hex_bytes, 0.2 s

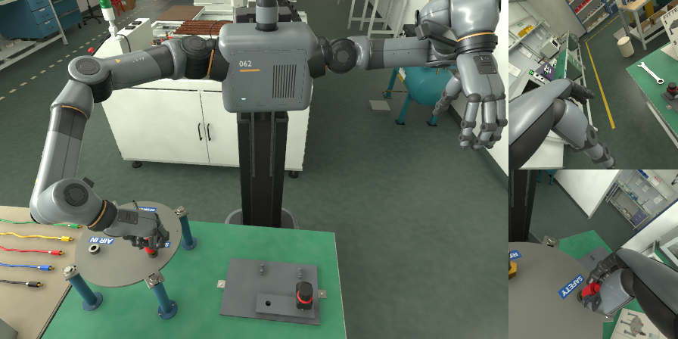R -259 601 429, -1 100 1, 97 1 22, 18, tips 17 29 123, 25 63 124, 6 64 124, -14 43 56. L 398 331 513, 0 100 0, -5 0 100, 96, tips 17 13 122, 29 -106 123, 6 -107 125, -18 -107 121. Base. Camera 802, -1 65 76, 100 1 0

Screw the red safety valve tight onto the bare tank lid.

7F880D8027EA80BD11F72800800800800800800800800800800800800800800800800800800000800800800800800800800800800800800800800800800
